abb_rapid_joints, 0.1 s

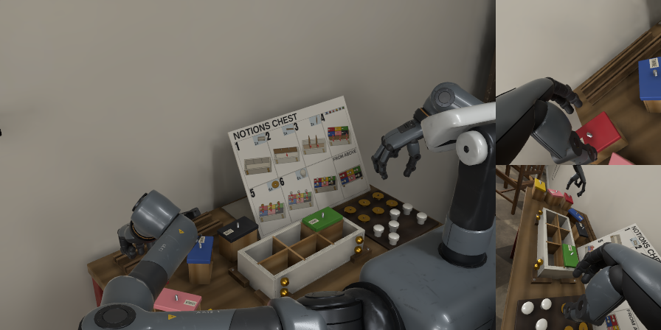R joints 12 82 9 110 113 -81 -35, 495 -351 209, 0 2 -100, 48 88 2, 43, tips 17 17 124, 26 77 125, 6 77 124, -13 40 67. L joints 58 86 -64 118 57 -58 63, 606 289 133, 0 0 -100, -100 -7 0, 66, tips 17 -5 124, 27 -88 124, 6 -88 124, -13 -40 66. Torso joints 583. Base. Camera -333 623 936, 73 -47 -50, -54 -84 0
T_ROB_R: MoveAbsJ [11.9,82.0,8.7,110.2,112.5,-80.7,-34.9], vmax, fine, tool0;
T_ROB_R: g_MoveTo 43.0;
T_ROB_R: Set_thumb [17.0,17.0,123.5];
T_ROB_R: Set_index [26.2,76.5,124.6];
T_ROB_R: Set_middle [5.6,76.6,124.5];
T_ROB_R: Set_ring [-13.1,40.3,66.9];
T_ROB_L: MoveAbsJ [58.4,86.3,-64.3,118.5,57.3,-57.7,62.6], vmax, fine, tool0;
T_ROB_L: g_MoveTo 66.2;
T_ROB_L: Set_thumb [16.6,-5.2,123.6];
T_ROB_L: Set_index [27.3,-87.8,124.5];
T_ROB_L: Set_middle [5.6,-88.0,124.4];
T_ROB_L: Set_ring [-13.1,-40.1,66.3];
Set_torso [582.7];
Set_base [0.0,0.0,0.0];

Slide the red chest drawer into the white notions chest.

T_ROB_R: MoveAbsJ [11.0,81.5,8.5,110.4,111.9,-80.0,-35.4], vmax, fine, tool0;
T_ROB_R: g_MoveTo 43.5;
T_ROB_R: Set_thumb [16.6,16.5,123.5];
T_ROB_R: Set_index [26.2,76.7,124.6];
T_ROB_R: Set_middle [5.6,76.4,124.5];
T_ROB_R: Set_ring [-13.1,40.3,66.3];
T_ROB_L: MoveAbsJ [53.4,85.2,-62.6,117.4,53.9,-56.0,62.9], vmax, fine, tool0;
T_ROB_L: g_MoveTo 66.5;
T_ROB_L: Set_thumb [16.2,-5.0,123.6];
T_ROB_L: Set_index [27.7,-87.4,124.4];
T_ROB_L: Set_middle [5.6,-88.2,124.4];
T_ROB_L: Set_ring [-13.3,-40.3,65.9];
Set_torso [591.6];
